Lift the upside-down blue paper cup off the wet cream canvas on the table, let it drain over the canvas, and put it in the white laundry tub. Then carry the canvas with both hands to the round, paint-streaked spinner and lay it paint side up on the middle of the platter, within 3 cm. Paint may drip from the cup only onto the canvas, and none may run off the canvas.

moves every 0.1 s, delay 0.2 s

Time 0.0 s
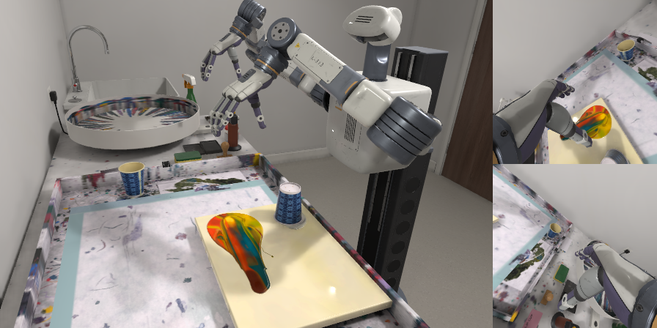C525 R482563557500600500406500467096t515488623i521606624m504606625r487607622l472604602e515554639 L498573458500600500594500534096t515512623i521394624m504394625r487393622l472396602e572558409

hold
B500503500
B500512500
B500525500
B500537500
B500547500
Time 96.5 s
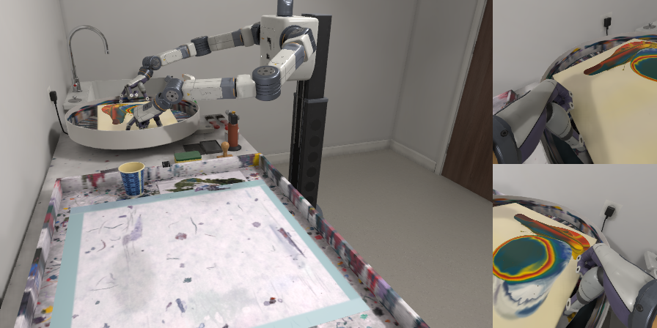C525 R371618672514590459414490449037t507485621i520538568m505537569r482607622l481535559e440565766 L405618583484590540598509519038t506515621i520462568m506463569r482393621l481465559e519571566

R502482498r503501500 L500481502
R502484498r503500500 L500483502
R499490502 L501490498
R499496501 L500496499
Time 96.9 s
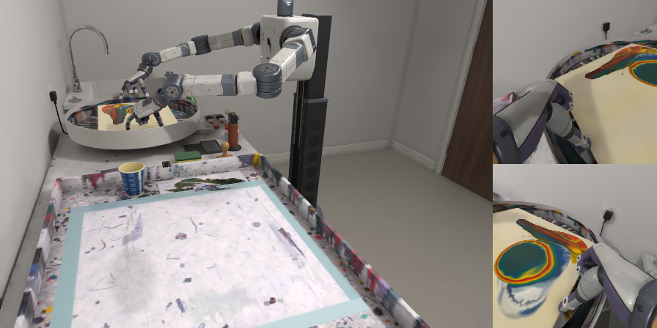C525 R371612673515590459415490448035t515487623i520538568m505537569r487607622l481535559e439562767 L406613583484590541598510518035t514513623i520462568m506463569r487393622l481465559e520568565

hold
hold
R501482502t500513502i500499518m500504523r499488500l501497515 L502482499t500486502i500501518m500496523r500513500l501503514
R503465504t500502501i501516547m499541554r500498500l498513542 L506465499t500498501i501484547m499459554r500502500l498487541
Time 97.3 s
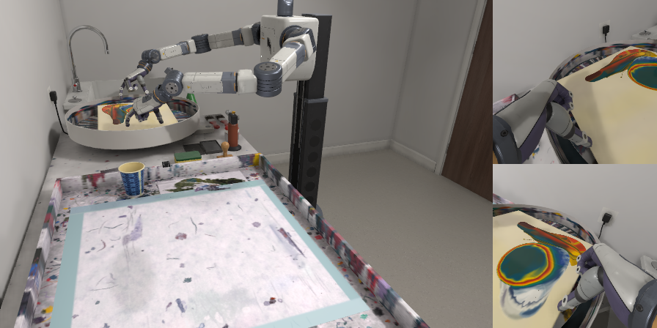C525 R371611673514590459415490448035t515488623i520538568m505537569r488607622l481535559e439562767 L406611583484590541598510518035t515513623i520462568m506463569r487393622l481465559e520567565

R509451509t500497499i502549554m498564551r500504499l492552546 L513451499t500503499i502451554m498436550r500496500l492447546
R517451514501501500500i501563534m499557527l490569524 L521450500499499500500i501437534m499443527l489434526
R523452518i500548508m500530503l493552500 L529452501i500452508m500470504l494450501
R528457520501501500500m500513499l499520495 L535457502499499499500m500487500e532479485
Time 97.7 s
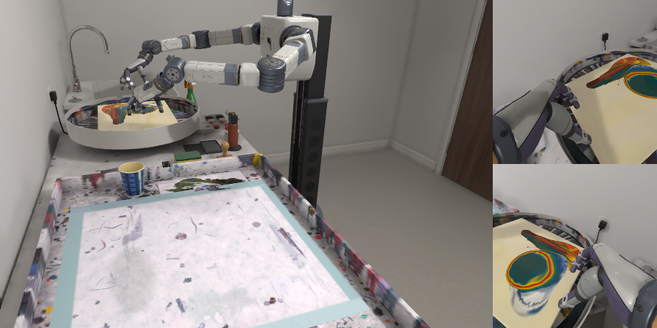C525 R374595676514590459415490449083t515489623i522582627m504593626r488606621l474581610e440554773 L410595582483590541598510519083t515511623i522418628m504407626r487394622l474419610e524561561

R529465520i500509497l501505498 L536465503i500491497m500493499l501493497e532481487
R527471519501501500500l501502499 L534471503499499499500
R521479515i500503499l500503499 L527479502l500497498
R516486511 L519486501
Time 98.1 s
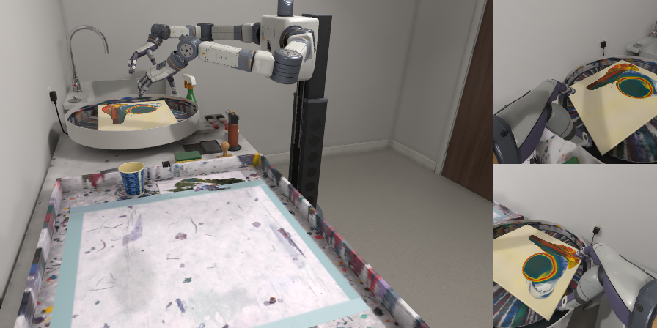C525 R385580684513591459414490450096t515488623i521605624m504606625r488607621l472603603e445547785 L424580583483591539597510520096t515512623i521398625m504394625r487393622l472398603e536554556

R508493505 L509493500
hold
L500500500
hold
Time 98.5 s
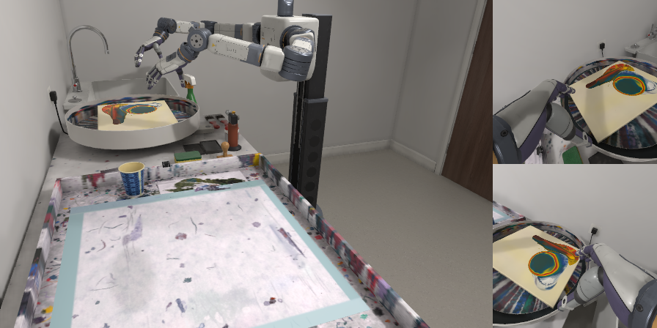C525 R389576687513591460414490450096t515488623i521606624m504606625r488607621l472604602e447546789 L429576584483591539597510520096t515512623i521398625m504394625r487393622l473399604e541552555

hold
hold
hold
R500500500
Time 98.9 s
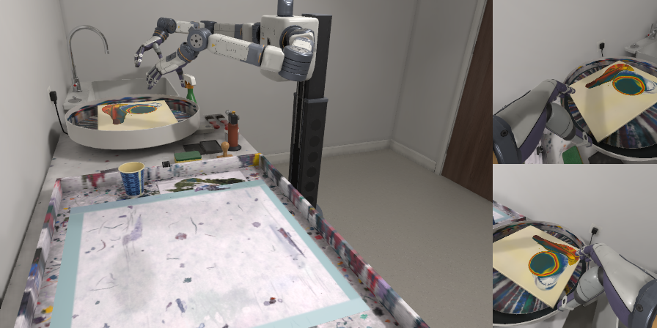C525 R389576687513591460414490450096t515488623i521606624m504606625r488607621l472604602e447546789 L429576584483591539598509520096t515512623i521398625m504394625r487393622l473399604e541552555

hold
hold
hold
hold
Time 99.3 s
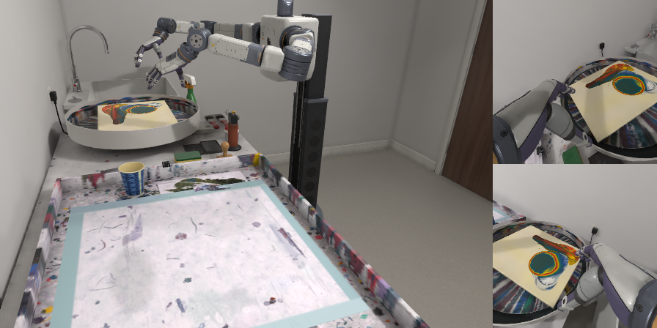C525 R389576687513591460414490450096t515488623i521606624m504606625r488607621l472604602e447546789 L429576584483591539598509520096t515512623i521398625m504394625r487393622l473399604e541552555

hold
hold
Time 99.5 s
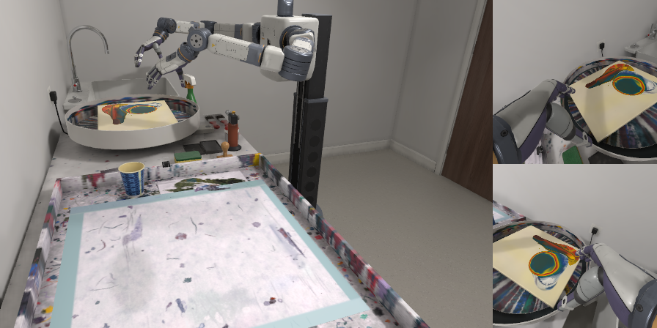C525 R389576687513591460414490450096t515488623i521606624m504606625r488607621l472604602e447546789 L429576584483591539598509520096t515512623i521398625m504394625r487393622l473399604e541552555

hold
hold
hold
hold
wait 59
done
